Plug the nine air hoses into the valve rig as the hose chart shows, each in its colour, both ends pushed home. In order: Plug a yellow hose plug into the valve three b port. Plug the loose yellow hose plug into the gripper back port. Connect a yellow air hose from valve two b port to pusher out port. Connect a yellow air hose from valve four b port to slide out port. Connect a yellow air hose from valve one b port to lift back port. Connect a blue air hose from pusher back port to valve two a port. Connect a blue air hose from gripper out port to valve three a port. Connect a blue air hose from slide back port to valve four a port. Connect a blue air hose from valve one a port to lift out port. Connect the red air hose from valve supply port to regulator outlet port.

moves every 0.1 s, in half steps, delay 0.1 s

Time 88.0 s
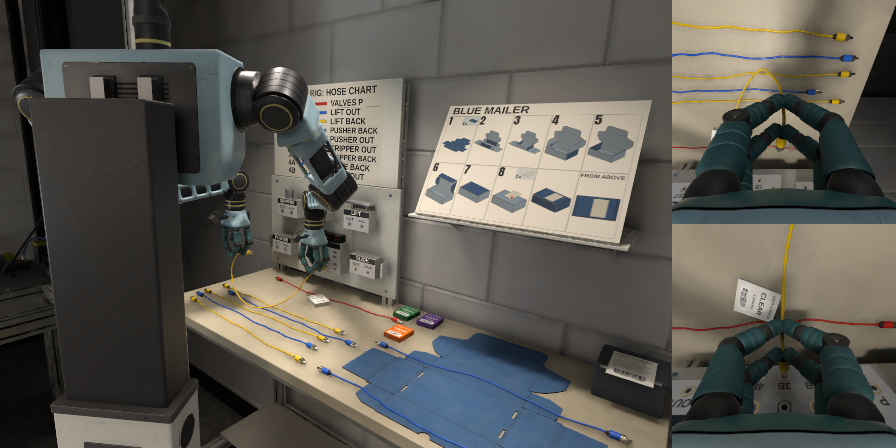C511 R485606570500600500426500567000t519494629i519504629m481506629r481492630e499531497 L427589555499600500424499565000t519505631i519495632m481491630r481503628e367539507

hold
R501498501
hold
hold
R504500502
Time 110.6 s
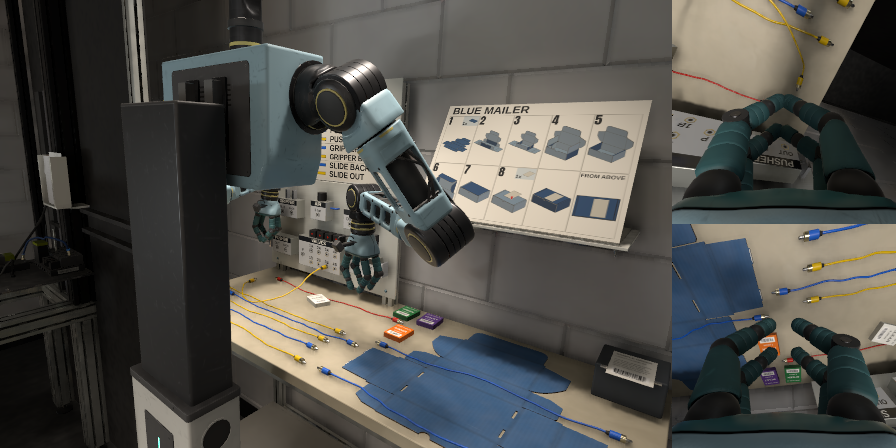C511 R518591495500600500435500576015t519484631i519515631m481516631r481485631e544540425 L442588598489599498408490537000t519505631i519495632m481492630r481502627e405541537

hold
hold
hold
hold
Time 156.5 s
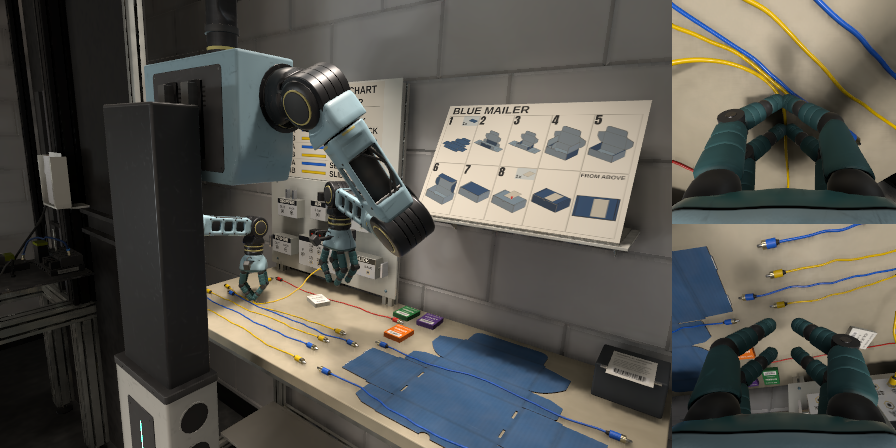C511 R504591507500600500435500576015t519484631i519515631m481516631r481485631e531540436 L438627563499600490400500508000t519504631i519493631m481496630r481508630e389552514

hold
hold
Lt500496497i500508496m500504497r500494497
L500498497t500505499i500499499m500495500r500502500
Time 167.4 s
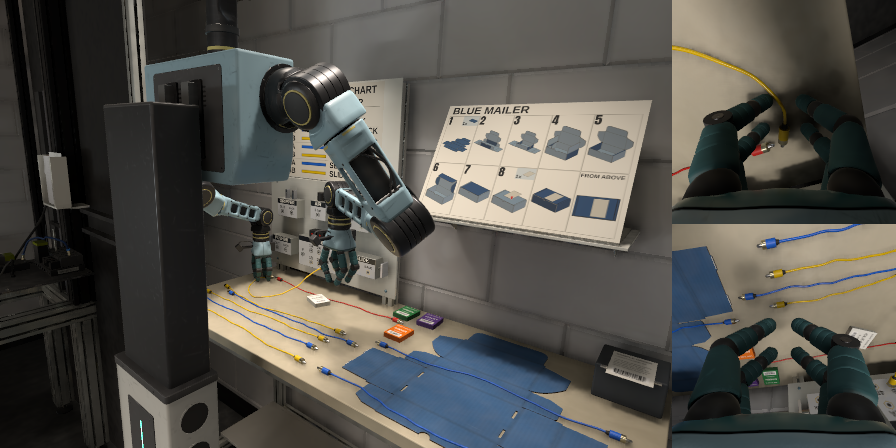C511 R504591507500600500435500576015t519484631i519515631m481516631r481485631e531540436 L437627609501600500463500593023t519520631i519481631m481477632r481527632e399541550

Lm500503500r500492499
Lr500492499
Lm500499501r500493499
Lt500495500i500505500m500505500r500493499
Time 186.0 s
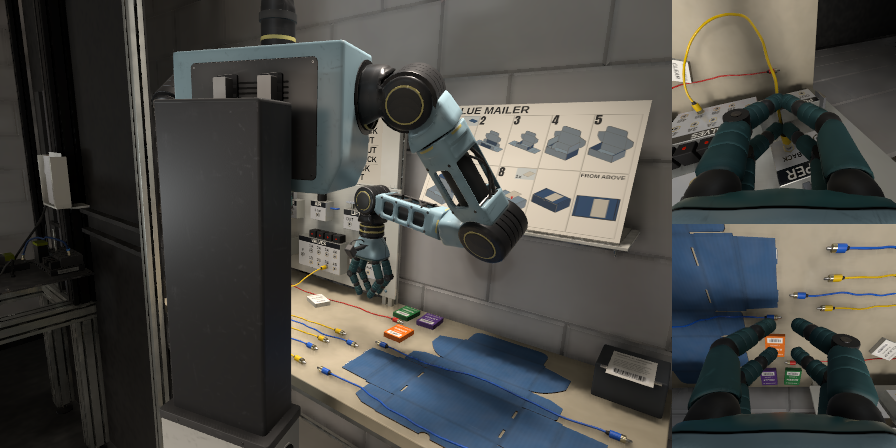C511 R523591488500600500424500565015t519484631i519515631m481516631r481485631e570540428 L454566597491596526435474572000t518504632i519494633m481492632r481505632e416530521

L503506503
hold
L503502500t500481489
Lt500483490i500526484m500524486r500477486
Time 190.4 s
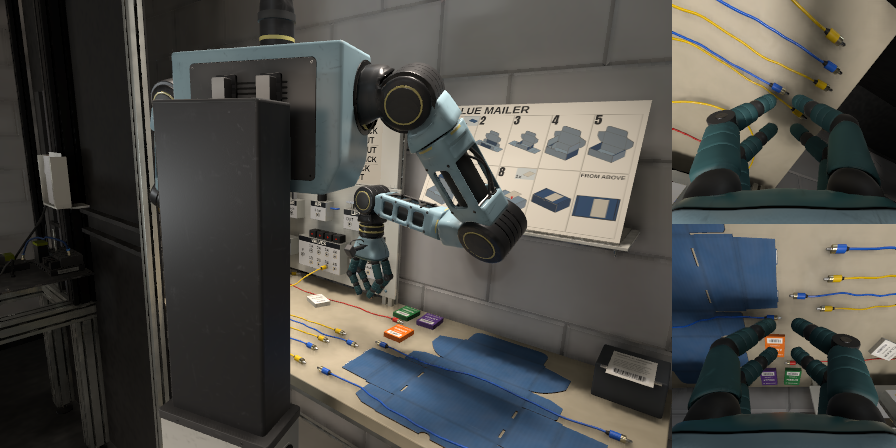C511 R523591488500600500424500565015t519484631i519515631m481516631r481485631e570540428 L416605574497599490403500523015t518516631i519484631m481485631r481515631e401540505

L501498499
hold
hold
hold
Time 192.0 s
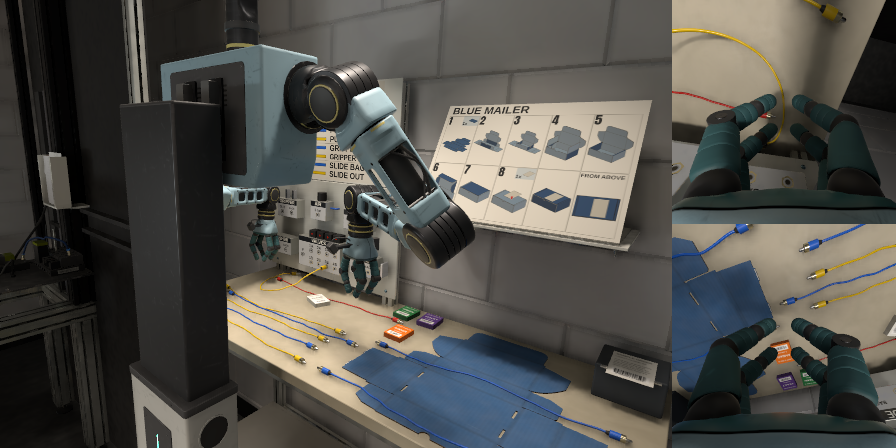C511 R516591488500600500448500585015t519484631i519515631m481516631r481485631e544540416 L440606603495599491414500550015t518516631i519484631m481485631r481515631e406540541

hold
hold
hold
hold
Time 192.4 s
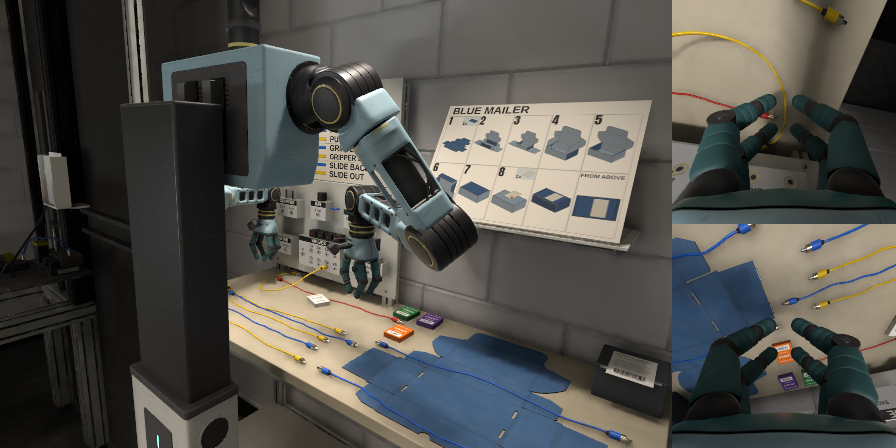C511 R517591488500600500448500585015t519484631i519515631m481516631r481485631e544540416 L440606602495599491413500550015t518516631i519484631m481485631r481515631e406540541

hold
hold
hold
L489520500
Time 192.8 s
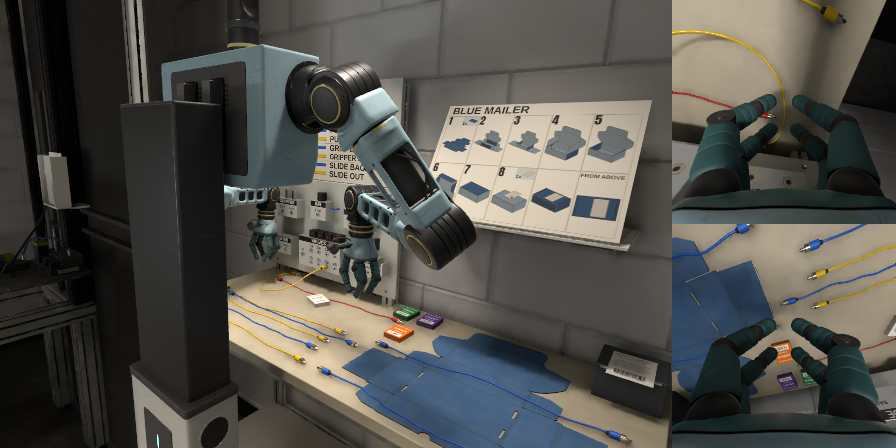C511 R517591488500600500448500585015t519484631i519515631m481516631r481485631e544540416 L440606603495599491413500550015t518516631i519484631m481485631r481515631e406540541

L480538502
L480536502500498500500
hold
hold
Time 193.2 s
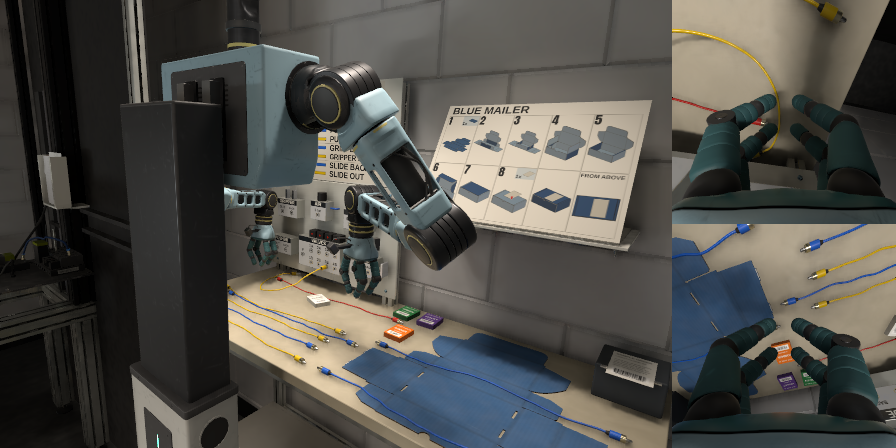C511 R517591488500600500448500585015t519484631i519515631m481516631r481485631e544540416 L438611603495599491413500550015t518516631i519484631m481485631r481515631e406540541

hold
hold
L509538495501490499500
L516574491501480499500
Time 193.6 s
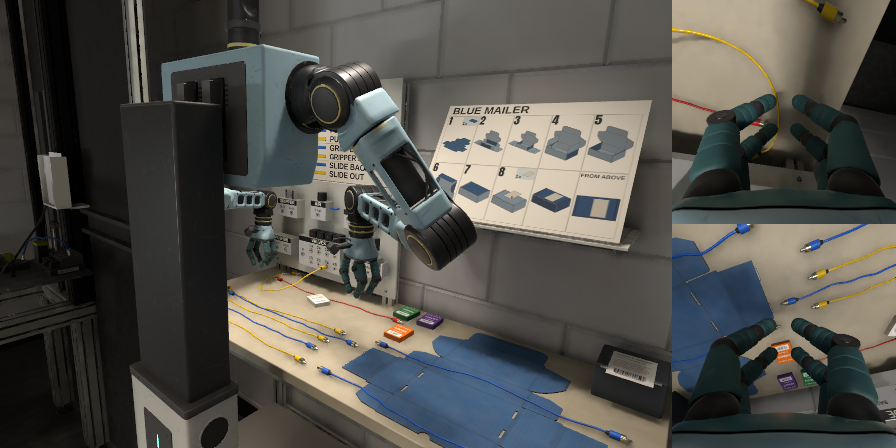C511 R517591488500600500448500585015t519484631i519515631m481516631r481485631e544540416 L437612603495599491413500549015t518516631i519484631m481485631r481515631e406540541

L514586489501482499500
L510570493
L503540497
L500518497
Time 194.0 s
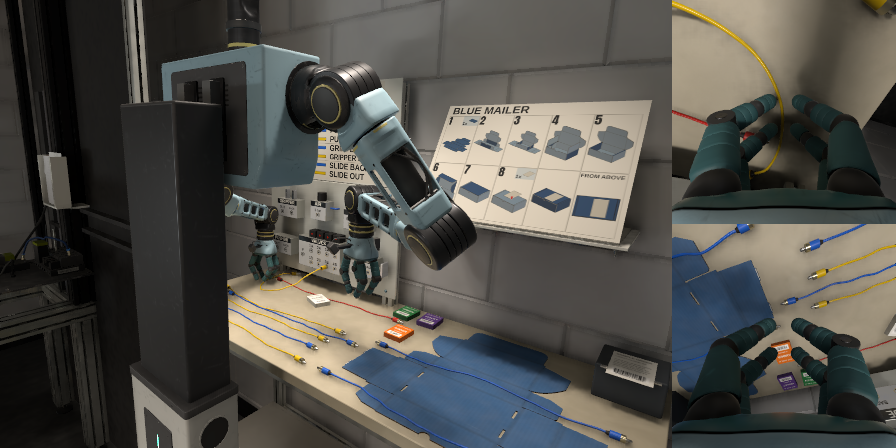C511 R517591488500600500448500585015t519484631i519515631m481516631r481485631e544540416 L440626602496599491409501541015t518516631i519484631m481485631r481515631e413539543

hold
hold
Lm500499501r500501501
Lt500495500i500504500m500504501r500497501
hold
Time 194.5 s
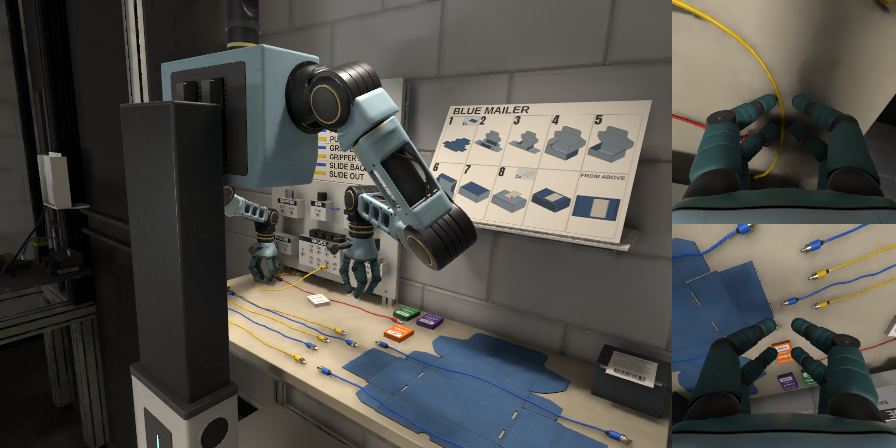C511 R517591488500600500448500585015t519484631i519515631m481516631r481485631e544540416 L440626602497600492409500541015t518516631i519484631m481485631r481515631e415539543

Lt500495500i500504500m500505500r500495500
Lt500495500i500504500m500506499r500494499
Lt500495500i500504500m500506499r500494499
Lt500495500i500504500m500506499r500495500
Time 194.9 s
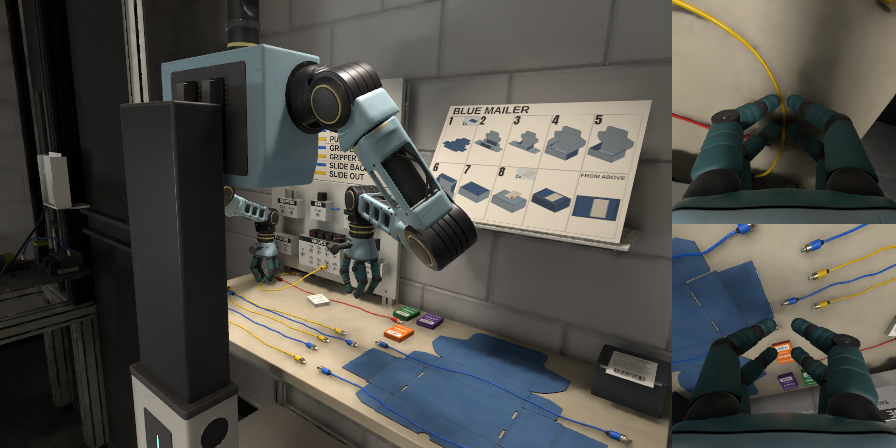C511 R517591488500600500448500585015t519484631i519515631m481516631r481485631e544540416 L440626602497600492409501541005t518510631i519489631m481487632r481511631e415539543

Lt500496500i500504500m500506500r500496500
Lt500495500i500505500r500496500
Lt500495500i500505500m500506500r500495500
Lt500495499i500506499m500507499r500495500
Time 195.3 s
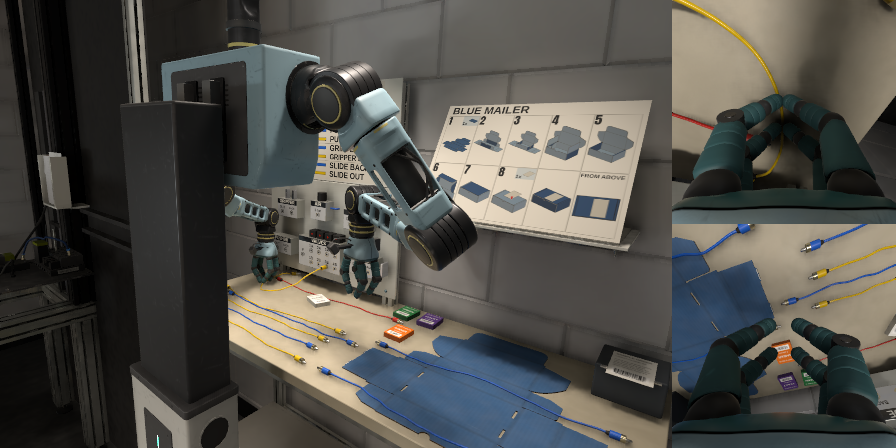C511 R517591488500600500448500585015t519484631i519515631m481516631r481485631e544540416 L441626602497600492409501541000t518505632i519492632m481490632r481506631e415539543

Li500508499r500495500
Lt500496499m500508499
L492504494
L483506483499496501500m500509499
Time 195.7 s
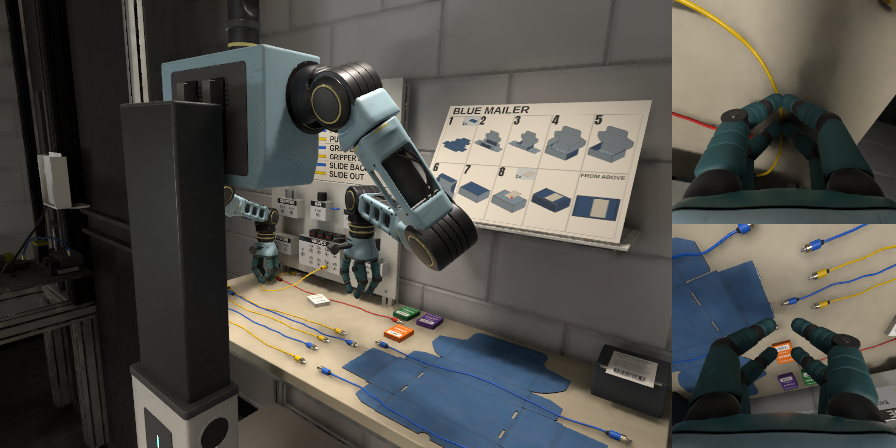C511 R517591488500600500448500585015t519484631i519515631m481516631r481485631e544540416 L441626602497600492409501541000t518505633i519492633m481490633r481504632e415539543

L473506465497492503500t500494498i500508497m500507497r500494498
L462506445497486503500t500491496i500513494m500512495r500489495
L458506430497484503500t500488494i500518491m500516492r500484492
L464506424499482501500t500487493i500520490m500518491r500482491
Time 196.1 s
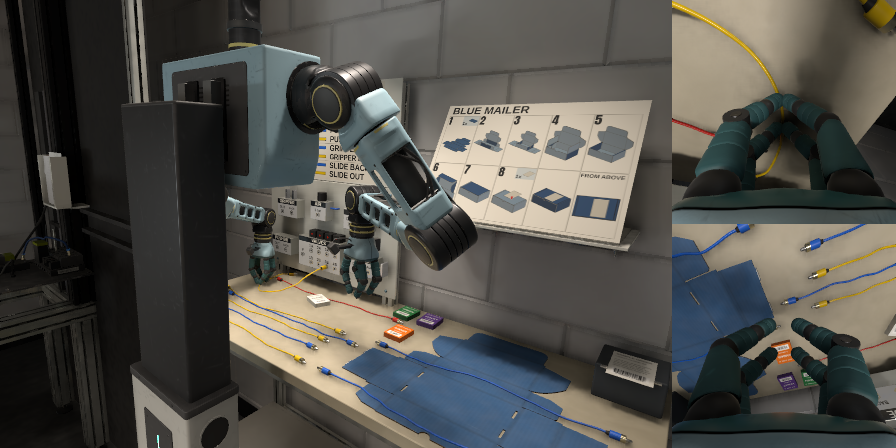C511 R517591488500600500448500585015t519484631i519515631m481516631r481485631e544540416 L437626598497600492407501538000t518504633i519493634m481492633r481504633e409542538

L472504424499480501500
L485504418497476500500
L494504412496474501500r500483491
L498504414496474501500
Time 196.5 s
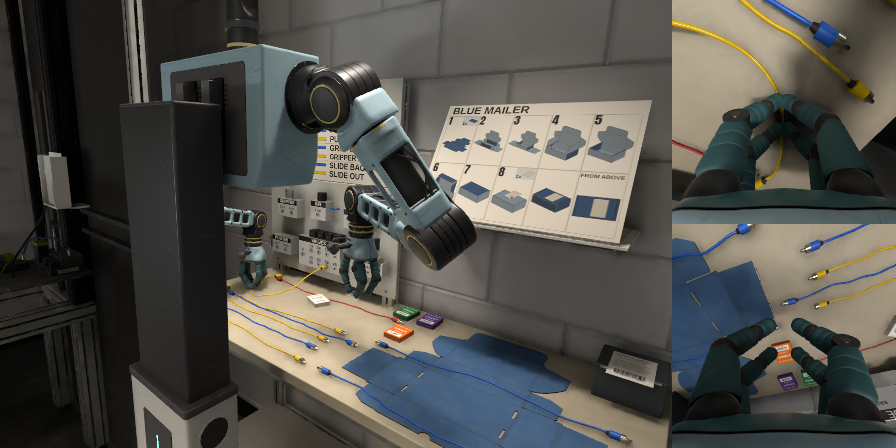C511 R517591488500600500448500585015t519484631i519515631m481516631r481485631e544540416 L432626586498600493403500526000t518504632i519493633m481492633r481504633e398546526

L499506426497478500500
L498506452497486500500
hold
hold
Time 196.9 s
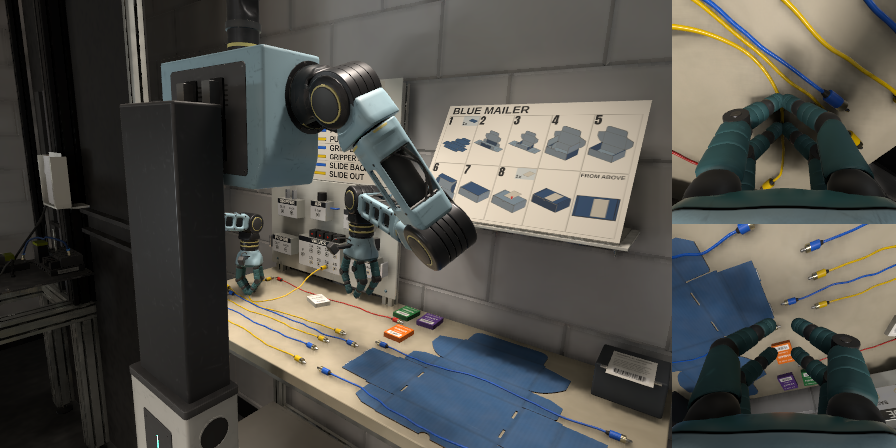C511 R517591488500600500448500585015t519484631i519515631m481516631r481485631e544540416 L432626573499600492401500513000t518504632i519493633m481492632r481504632e394548516

L499504493
hold
hold
hold
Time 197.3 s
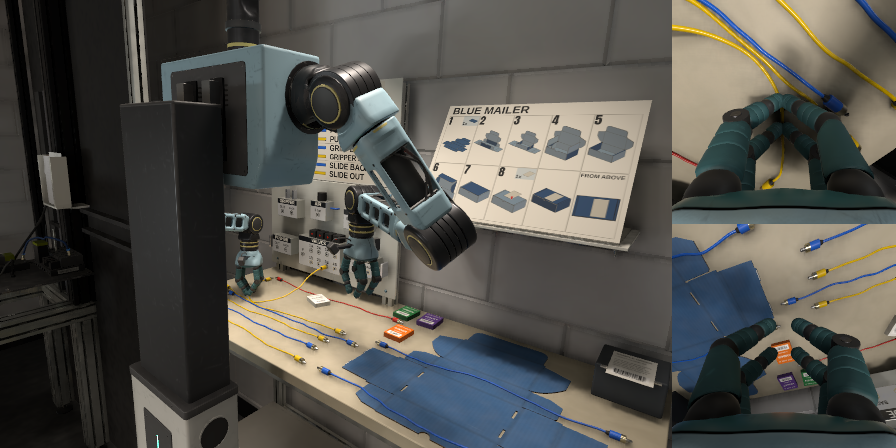C511 R517591488500600500448500585015t519484631i519515631m481516631r481485631e544540416 L432626573499600492401500512000t518504632i519493633m481492632r481503632e394548516

hold
hold
hold
hold
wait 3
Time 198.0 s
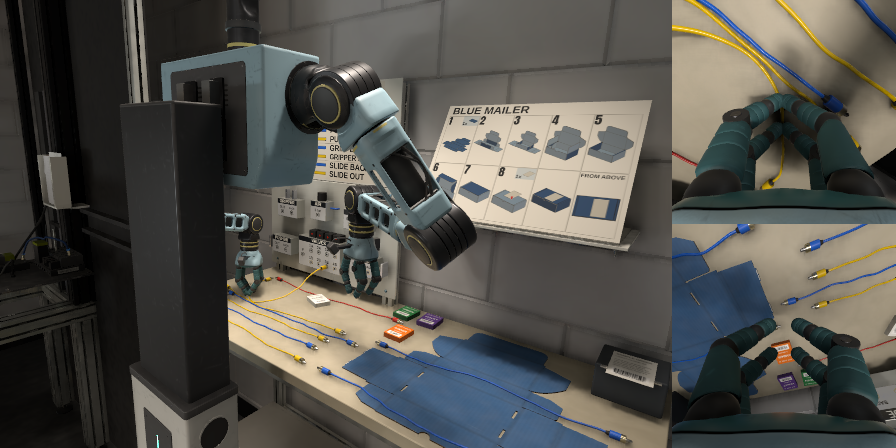C511 R517591488500600500448500585015t519484631i519515631m481516631r481485631e544540416 L432626573499600492401500512000t518504632i519493633m481492632r481503632e394548516

hold
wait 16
Lt500489494i500518491m500516492r500484492
Lt500496496i500510494m500508495r500493495
L499502493t500507498i500497497m500497498r500506498
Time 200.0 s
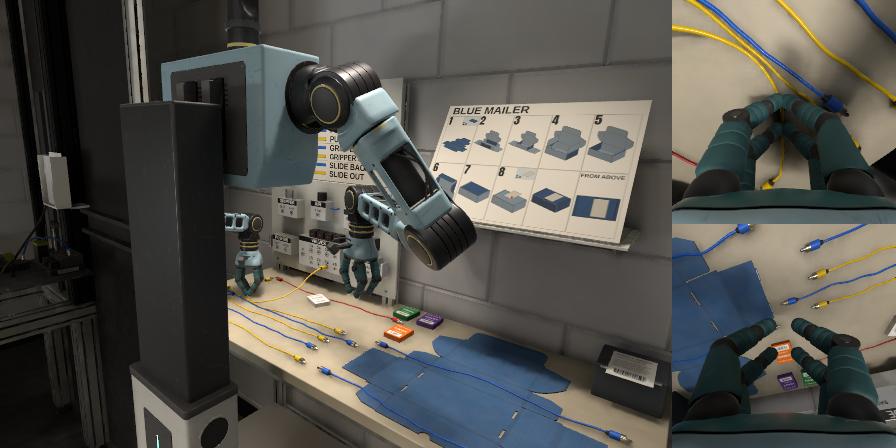C511 R517591488500600500448500585015t519484631i519515631m481516631r481485631e544540416 L432626573499600492401500512000t518504632i519493633m481492632r481503632e394548516

L499496493t500511499i500491498m500493499r500512499
L499476496m500492499r500512499e500502494
L500456503500504500500m500494500r500508500
L506454530503518500500
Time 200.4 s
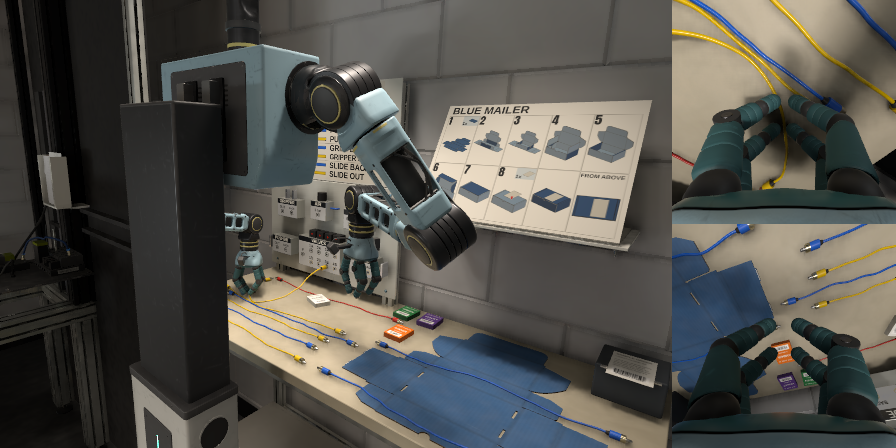C511 R517591488500600500448500585015t519484631i519515631m481516631r481485631e544540416 L432625572499600491401500512010t518513631i519487631m481487631r481512631e393548515

L511464564507536499500r500501500
L517480597509554497500
L520490617510564496500
L518496615510564496500
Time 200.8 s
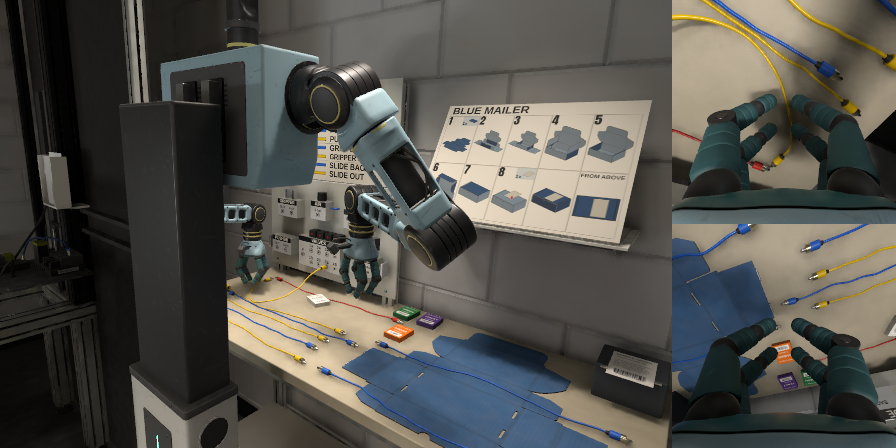C511 R517591488500600500448500585015t519484631i519515631m481516631r481485631e544540416 L434619582498600494405500530015t518515631i519485631m481484631r481516631e394547523

L514496599510554496500
L510496562507536496500
hold
hold
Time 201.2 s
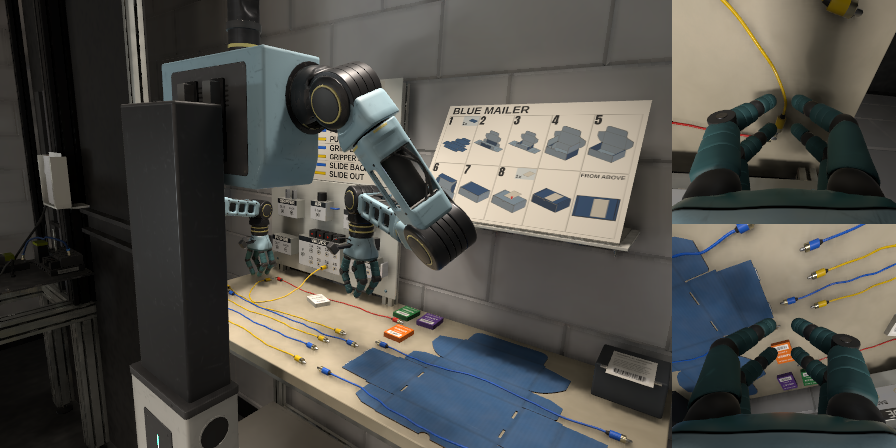C511 R517591488500600500448500585015t519484631i519515631m481516631r481485631e544540416 L437619600500600499420500560015t518515631i519484631m481484631r481516631e401542536

hold
hold
hold
hold
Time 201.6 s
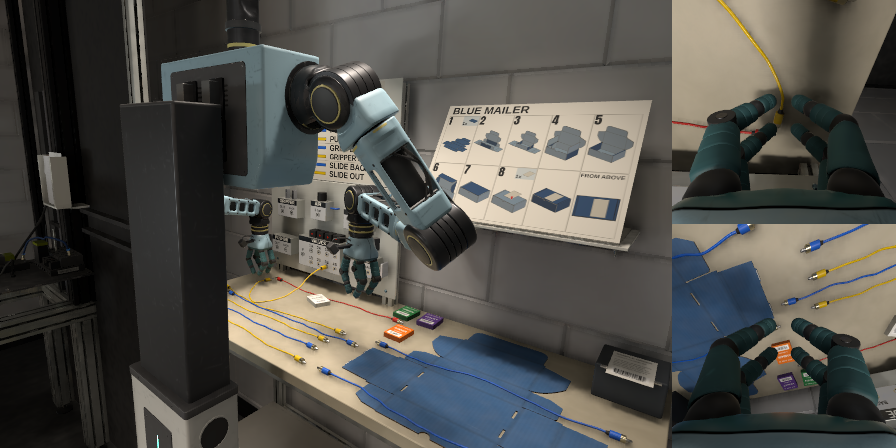C511 R517591488500600500448500585015t519484631i519515631m481516631r481485631e544540416 L437618601500600500422500562015t518515631i519484631m481484631r481516631e401542537

L500500497
L500500497
hold
hold
L498520486500494500500
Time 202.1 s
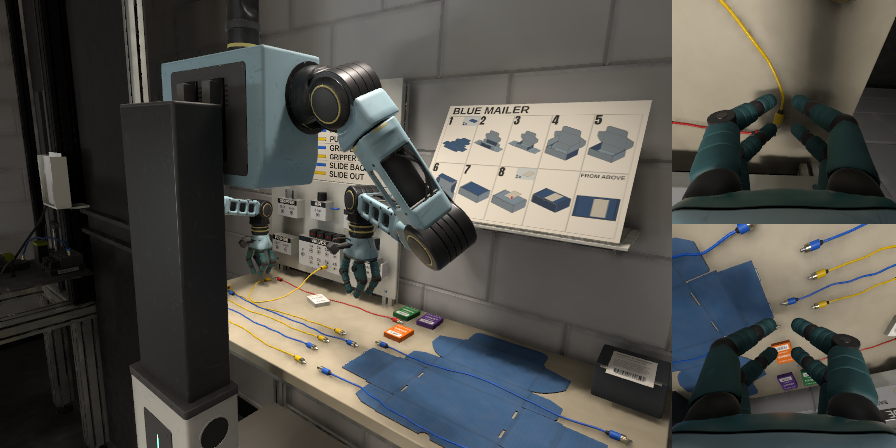C511 R517591488500600500448500585015t519484631i519515631m481516631r481485631e544540416 L437619601500600500422500562015t518515631i519484631m481484631r481516631e401542537

L492540474500490500500
L494548476
L496540484
L499524493
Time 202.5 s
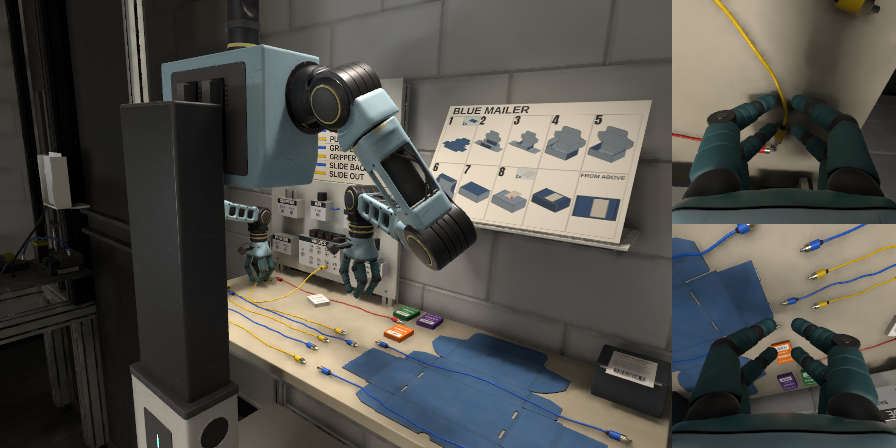C511 R517591488500600500448500585015t519484631i519515631m481516631r481485631e544540416 L437625598500600500419500559015t518515631i519484631m481484631r481516631e402543535

hold
hold
hold
L497506500t500497500i500503500m500504500r500496500
L496508501t500495498i500508497m500508497r500492497
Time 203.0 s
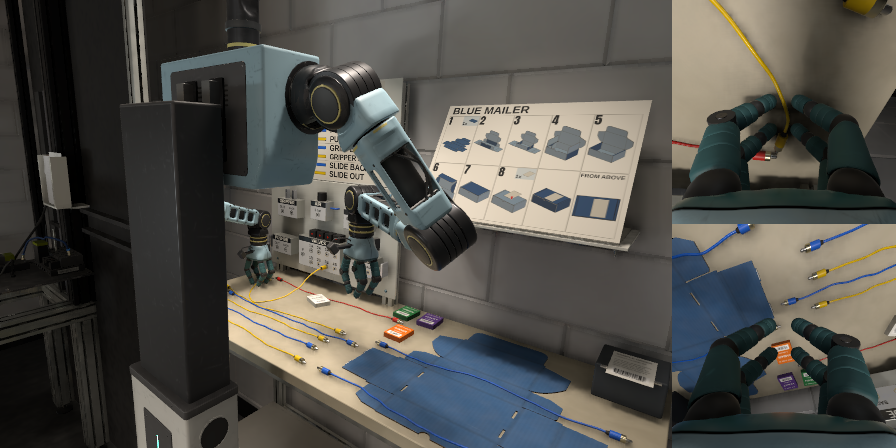C511 R517591488500600500448500585015t519484631i519515631m481516631r481485631e544540416 L437627598500600500419500558014t518515631i519485631m481484631r481516631e403543535

Lt500489496i500518493m500517493r500483493
Lt500484493i500524489m500522489r500478489
L501506499501498499500i500518491r500483491
Lt500490496i500513494m500515493r500485493
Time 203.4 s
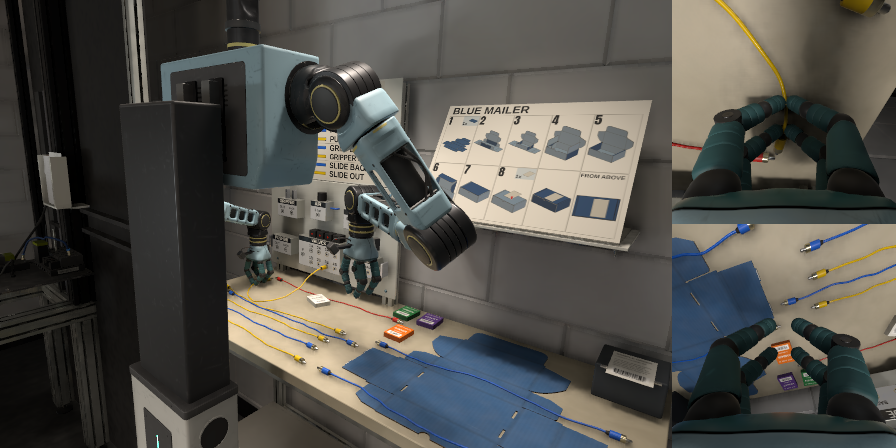C511 R517591488500600500448500585015t519484631i519515631m481516631r481485631e544540416 L436627598500600500419500559000t518510629i519494628m481492628r481508628e403543536

Li500512494r500486493
Lm500514493
Li500513493m500516492r500485492
Lt500489495i500515492m500517491r500483491
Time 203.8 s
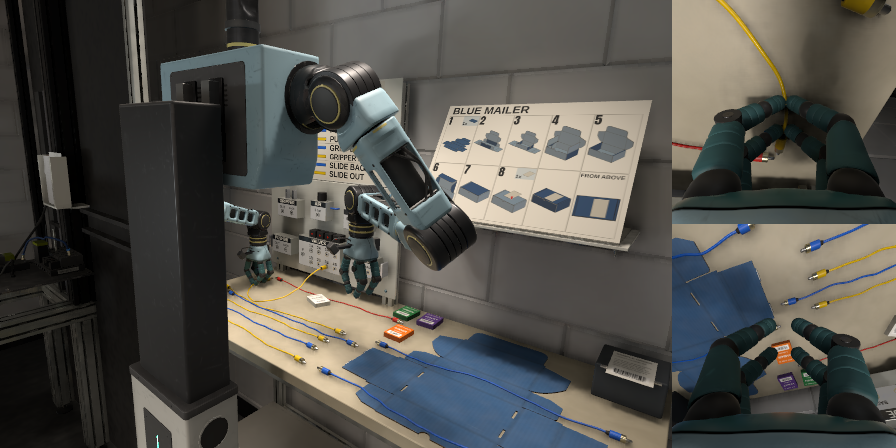C511 R517591488500600500448500585015t519484631i519515631m481516631r481485631e544540416 L436627598500600500418500558000t518510629i519494628m481492629r481508629e403543535

hold
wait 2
L501502499
L501500499
L501498499
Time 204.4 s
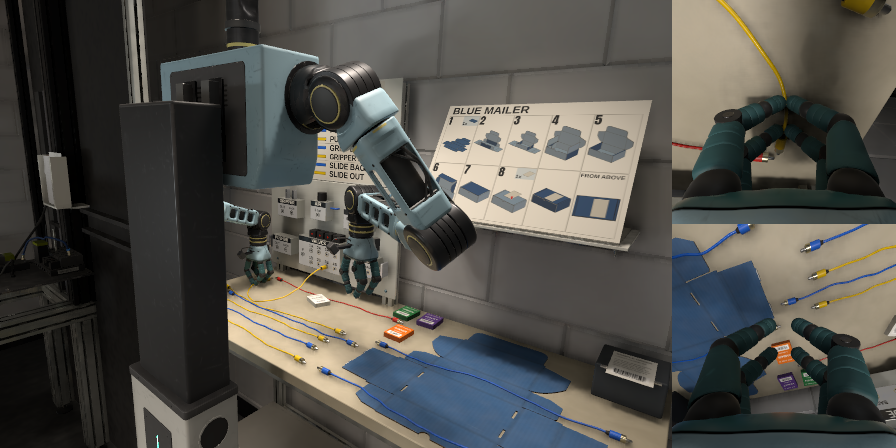C511 R517591488500600500448500585015t519484631i519515631m481516631r481485631e544540416 L436627598500600500418500558000t518510629i519494628m481492628r481508629e403543535

L500496497
hold
L500492497t500491496i500512494m500514493r500486493
L500480494t500495499i500505498m500507497r500493497
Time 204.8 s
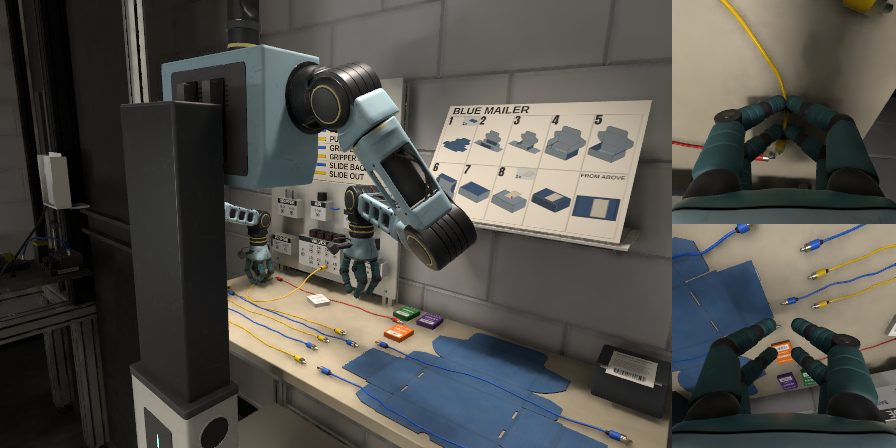C511 R517591488500600500448500585015t519484631i519515631m481516631r481485631e544540416 L436627598500600500418500558000t518510629i519494628m481492629r481508629e403543535

L503464492t500497499i500503499m500505498r500495498
L503450489
L505444487t500495498i500507497m500508497r500492497
L503458489t500493498i500509496m500511496r500489496
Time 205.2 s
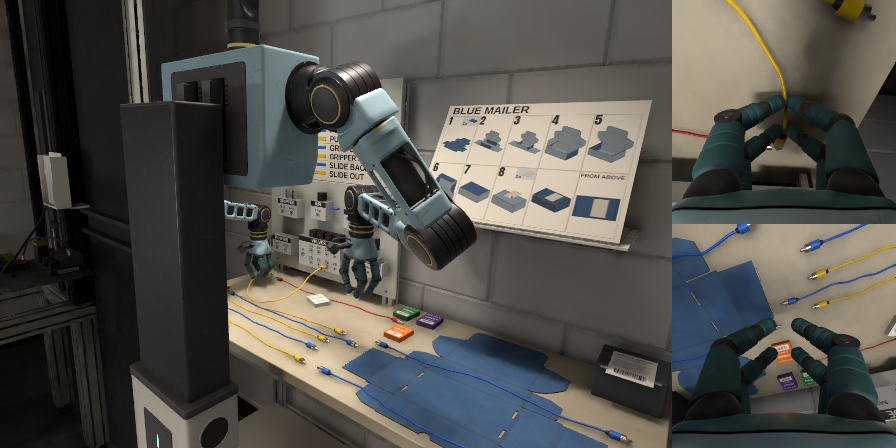C511 R517591488500600500448500585015t519484631i519515631m481516631r481485631e544540416 L437621597500600501418500558000t518510629i519493628m481491629r481509629e400543534

Lt500492497i500511495m500513494r500487494
Lt500490495i500514493m500515492r500484492
Lt500494498i500508497m500509496r500491496
Lt500496499i500505498m500506498r500493498
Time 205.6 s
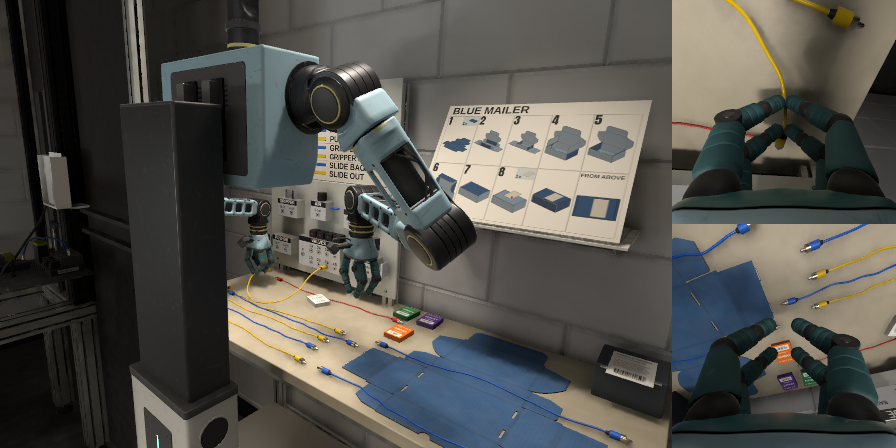C511 R517591488500600500448500585015t519484631i519515631m481516631r481485631e544540416 L437617596500600501418500558000t518509629i519493629m481492629r481508629e397543533

hold
Lm500507497r500493497
Lt500495498i500506498m500508497r500493497
L502492496
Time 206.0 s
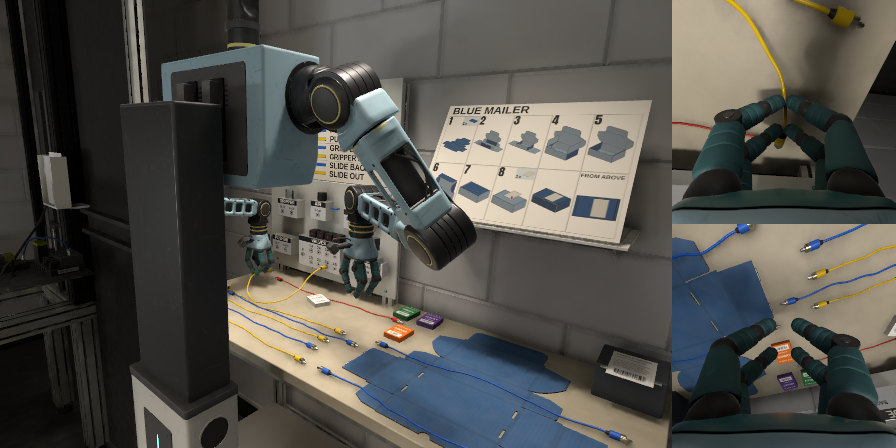C511 R517591488500600500448500585015t519484631i519515631m481516631r481485631e544540416 L437617596500600500418500558000t518509630i519493629m481491630r481508630e397543533

L510468490500494500500e500504492
L519438482500488500500
L528412474500482500500t500494498i500508497m500509496r500491496
L529398470500478500500t500493497i500510495m500511495r500489495
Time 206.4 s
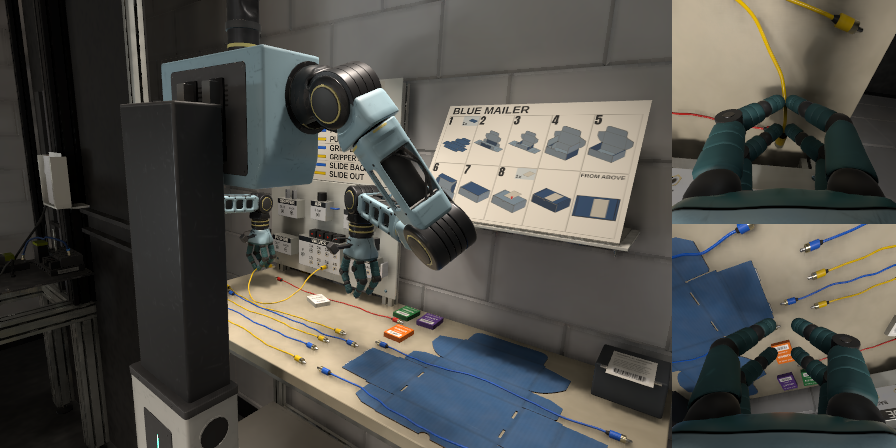C511 R517591488500600500448500585015t519484631i519515631m481516631r481485631e544540416 L439610594501600501416500554000t518509630i519493629m481491630r481509630e397543532

L523400475500482500500t500491496i500512494m500514493r500486493
L515412483499488501500t500489495i500515492m500516492r500484492
L506444492t500488494i500517491m500518490r500482490
L501472499t500486493i500519489m500520489r500480489
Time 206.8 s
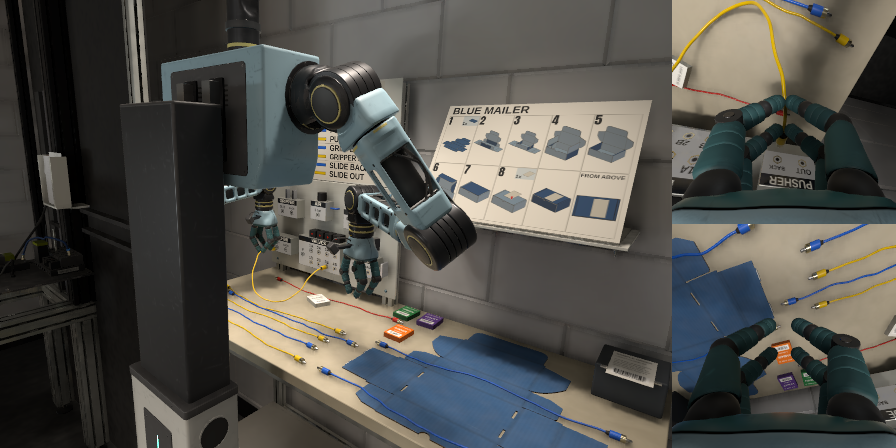C511 R517591488500600500448500585015t519484631i519515631m481516631r481485631e544540416 L443593591500600501411500546000t518509630i519493629m481492630r481508630e395543531

hold
hold
Li500519490
hold
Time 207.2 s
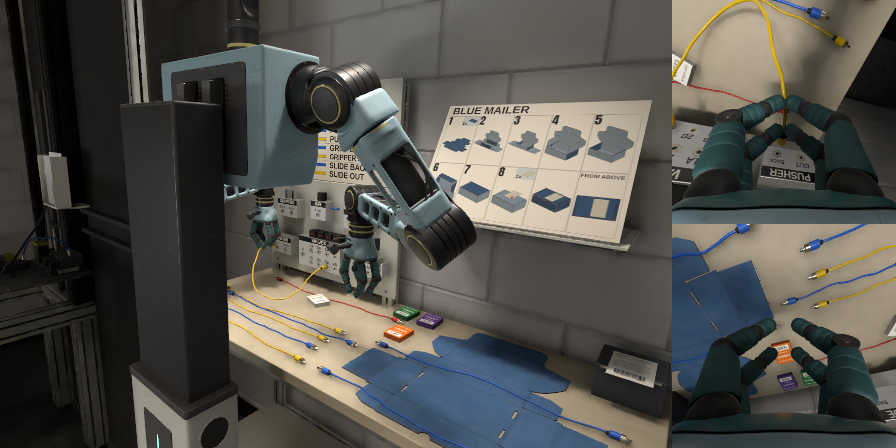C511 R517591488500600500448500585015t519484631i519515631m481516631r481485631e544540416 L443592591500600500411500545000t518509630i519494629m481492629r481508630e395543532

hold
L500498497
hold
L500496497
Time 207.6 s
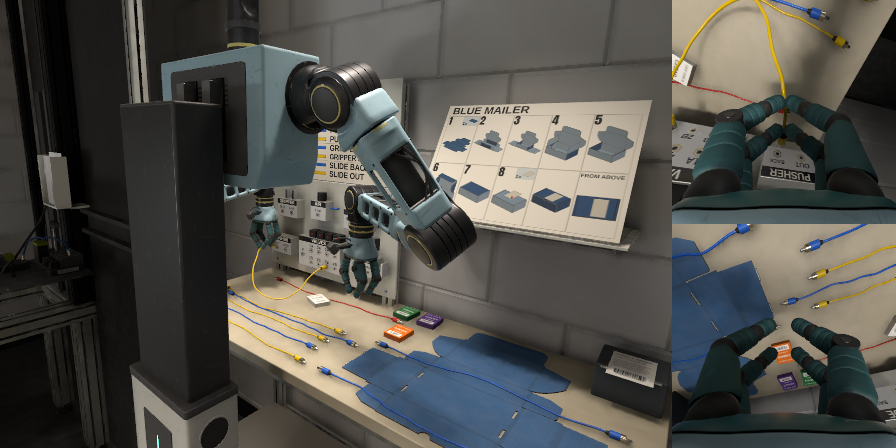C511 R517591488500600500448500585015t519484631i519515631m481516631r481485631e544540416 L443592591500600500411500545000t518509630i519494629m481492629r481508630e395543532

hold
hold
hold
hold
B500499501
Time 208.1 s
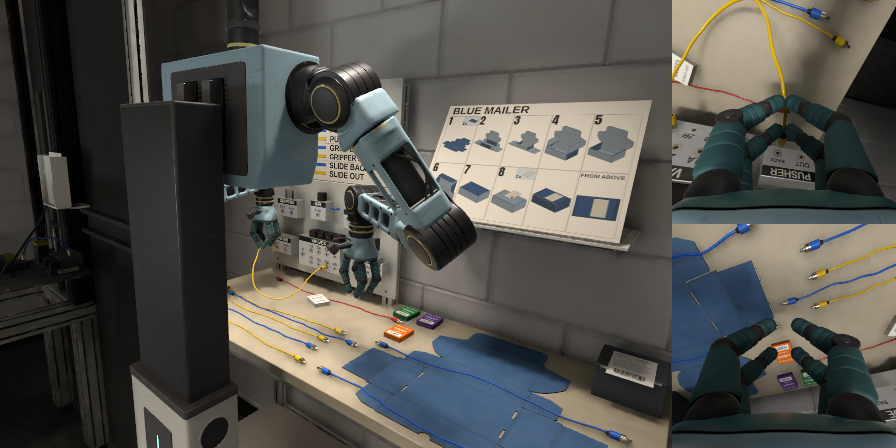C511 R517591488500600500448500585015t519484631i519515631m481516631r481485631e544540416 L443591591500600500411500545000t518509630i519494629m481492629r481508630e395543532

B497491510
B493476525
L500496492 B490462539
B488456545
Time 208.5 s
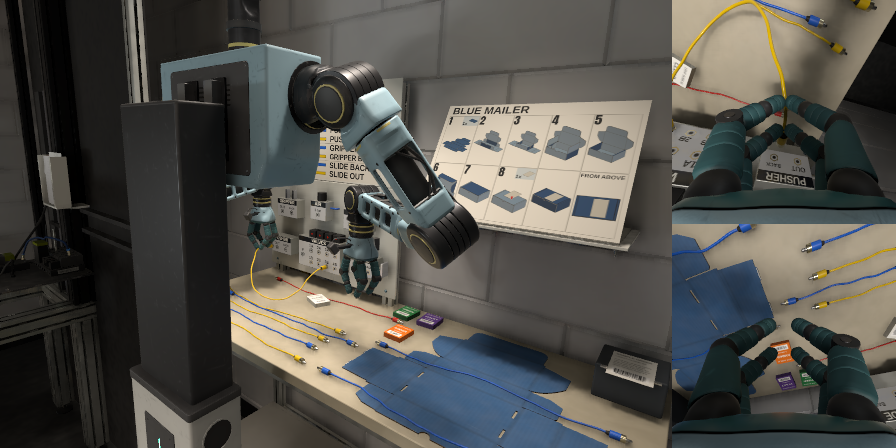C511 R517591488500600500445501584015t519484631i519515631m481516631r481485631e547540415 L440592588500600500409500542000t518509630i519494629m481492629r481508630e395543526

B488459541
B491470530
B496487514
hold
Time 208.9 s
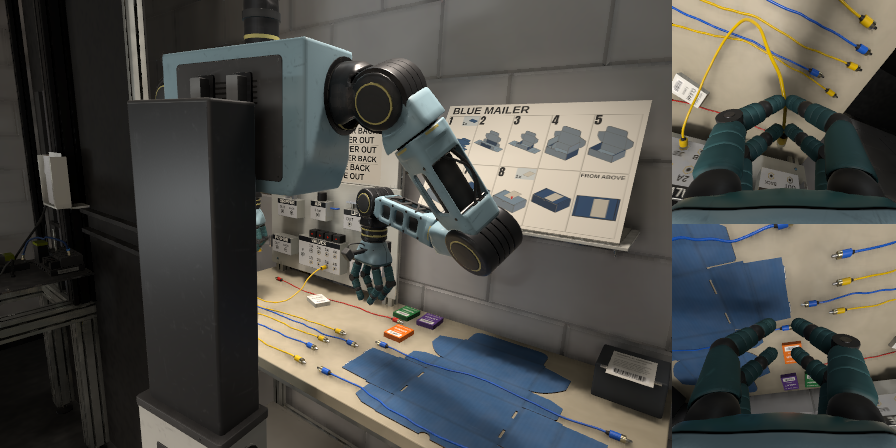C511 R524591478500600501436499577015t519484631i519515631m481516631r481485631e560540413 L436590568500600501405499531000t518509630i519494629m481492629r481508630e395543505

hold
hold
hold
hold
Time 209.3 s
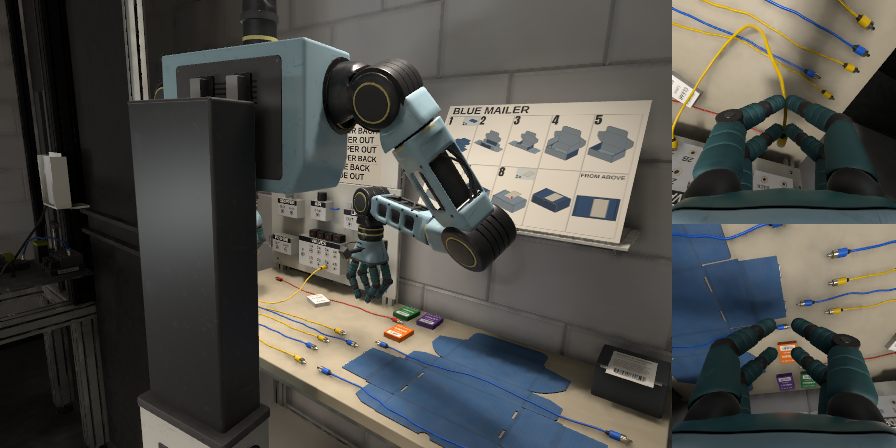C511 R522591482500600500435501576015t519484631i519515631m481516631r481485631e560540414 L433592572500600500405500531000t518509630i519494629m481492629r481508630e395543504

hold
hold
L497502503
hold
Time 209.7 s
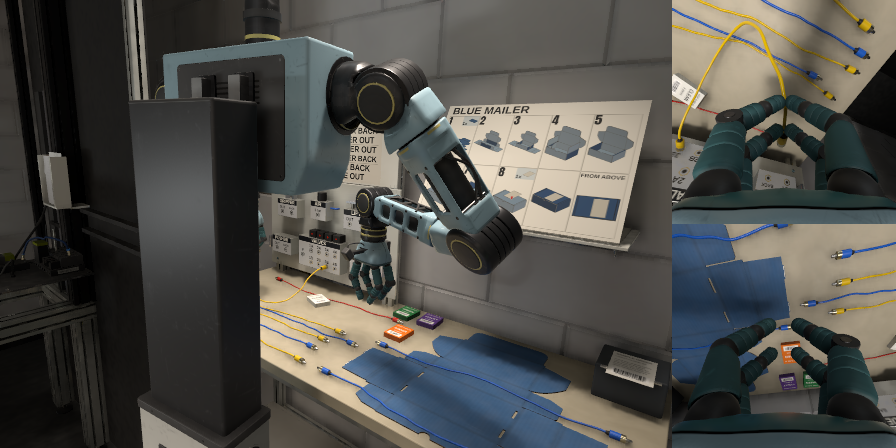C511 R523591479500600500435500576015t519484631i519515631m481516631r481485631e560540413 L435591570500600500405500531000t518509630i519494629m481492629r481508630e395543504

hold
hold
hold
R506500492500496500500 L496490493506520506500
